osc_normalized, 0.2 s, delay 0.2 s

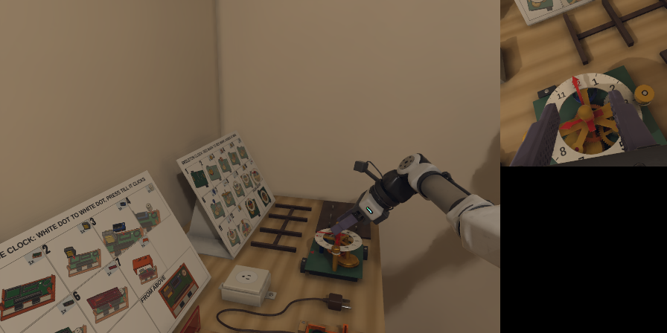R 747 -3 912, 71 0 -71, -1 -100 0, 50. Base. Camera 570 791 1305, 45 -84 -29, -88 -47 -2

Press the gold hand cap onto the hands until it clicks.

[-0.009, -0.001, 0.131, 0.000, 0.000, 0.000, 0.09, 0.000, 0.000, 0.000]
